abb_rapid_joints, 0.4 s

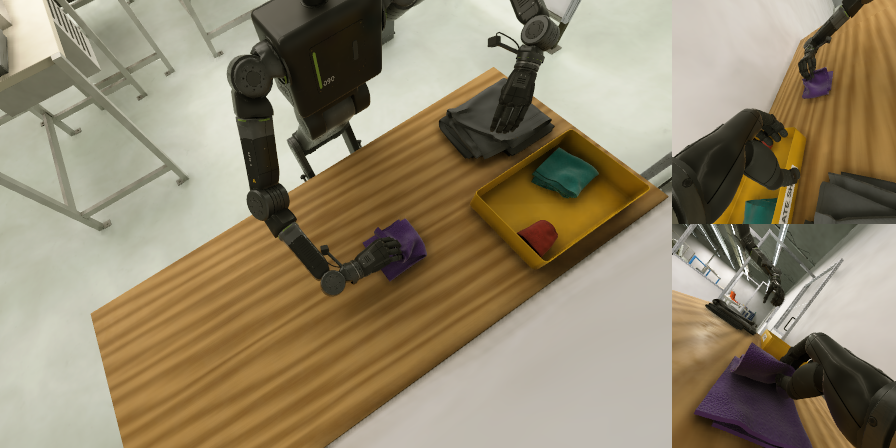R joints 31 25 -29 55 121 -80 -102, 460 -115 860, 2 73 -69, 2 69 73, 0, tips 15 43 123, 21 58 127, 3 56 126, -13 49 122, -28 51 109. L joints 46 90 -59 113 126 -42 -58, 371 326 1012, 11 -18 -98, -52 83 -21, 52, tips 15 -13 124, 21 -81 125, 4 -81 125, -13 -81 122, -28 -83 110. Torso joints 372. Base. Camera 711 -333 1786, -41 12 -91, 54 83 -14
T_ROB_R: MoveAbsJ [30.5,25.2,-29.0,55.4,121.3,-80.1,-102.4], vmax, fine, tool0;
T_ROB_R: g_MoveTo 0.0;
T_ROB_R: Set_thumb [14.8,42.5,122.9];
T_ROB_R: Set_index [20.9,58.4,126.5];
T_ROB_R: Set_middle [3.0,55.7,126.2];
T_ROB_R: Set_ring [-13.0,48.5,122.0];
T_ROB_R: Set_little [-27.6,50.7,109.1];
T_ROB_L: MoveAbsJ [45.8,90.4,-59.3,112.6,125.8,-41.6,-57.7], vmax, fine, tool0;
T_ROB_L: g_MoveTo 52.3;
T_ROB_L: Set_thumb [14.6,-13.3,124.5];
T_ROB_L: Set_index [20.7,-80.6,124.9];
T_ROB_L: Set_middle [3.9,-80.6,125.1];
T_ROB_L: Set_ring [-12.5,-80.8,121.7];
T_ROB_L: Set_little [-27.6,-82.5,109.6];
Set_torso [371.9];
Set_base [0.0,0.0,0.0];

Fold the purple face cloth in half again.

T_ROB_R: MoveAbsJ [31.7,24.6,-28.1,48.2,122.0,-84.4,-107.0], vmax, fine, tool0;
T_ROB_R: Set_thumb [18.0,62.9,113.7];
T_ROB_R: Set_index [19.8,40.1,119.3];
T_ROB_R: Set_middle [4.5,47.8,122.4];
T_ROB_R: Set_ring [-13.0,48.4,122.0];
T_ROB_R: Set_little [-27.5,50.7,109.1];
T_ROB_L: g_MoveTo 51.9;
T_ROB_L: Set_index [20.7,-80.8,124.9];
T_ROB_L: Set_ring [-12.5,-81.0,121.7];
T_ROB_L: Set_little [-27.6,-82.7,109.5];
